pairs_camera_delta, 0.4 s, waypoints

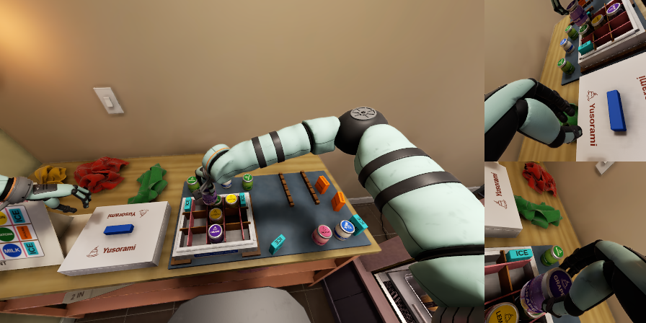R -119 87 543, -1 72 69, -65 -53 55, 42, tips 13 10 105, 18 64 105, 3 64 105. L -495 137 489, -1 72 69, -75 45 -48, 15, tips 13 -25 104, 18 -53 106, 3 -54 105. Base. Camera 644, 1 -72 -69

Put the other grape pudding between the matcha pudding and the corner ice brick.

R: position x=-48 y=+17 z=+32 rotation rx=+0.4 ry=+2.5 rz=+2.9 grip=-15 thumb thumb_x=+1 thumb_y=+24 thumb_z=-4 index index_x=-1 index_y=-15 index_z=-3 middle middle_x=+1 middle_y=-8 middle_z=-2 | L: position x=+0 y=+0 z=+0 grip=-1 thumb thumb_x=+0 thumb_y=+1 thumb_z=+0 index index_x=+0 index_y=-1 index_z=+0 middle middle_x=-1 middle_y=+0 middle_z=+0 | base forward=+0 left=+0 turn_left=+0.0
